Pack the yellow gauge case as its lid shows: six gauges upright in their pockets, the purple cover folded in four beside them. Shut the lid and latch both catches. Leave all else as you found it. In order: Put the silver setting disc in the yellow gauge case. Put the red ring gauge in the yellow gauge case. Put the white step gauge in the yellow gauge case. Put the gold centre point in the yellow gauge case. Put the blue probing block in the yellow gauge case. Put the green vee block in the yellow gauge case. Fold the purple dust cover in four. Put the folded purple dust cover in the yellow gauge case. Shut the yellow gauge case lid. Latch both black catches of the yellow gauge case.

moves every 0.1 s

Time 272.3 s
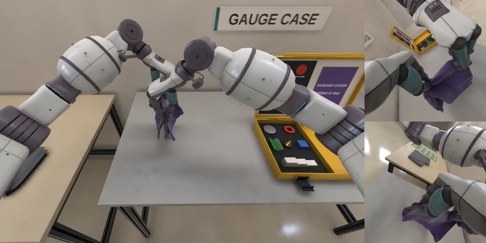C545 R484596361496600501401496509000t521542653i530562655m509562654e609576315 L486597394504600500400504509000t521458653i530440654m504443652e393577315 E500545

R534476512500494499500 L527474511500495501500
R534478512499493499500 L527476511500494500500
R530482510499494499500e512487496 L524480510501494500500e515485512
R523486508499496499500 L519484509501496500500
R512491504 L511490505501498500500
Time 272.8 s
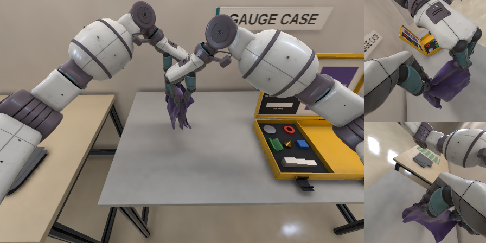C545 R498586366497600500400497500000t521542653i530562655m509562654e616570313 L498586399503600500400503500000t521458653i530440654m504443652e402569322 E500545

R504497501500499500500 L504497502
hold
hold
hold
hold
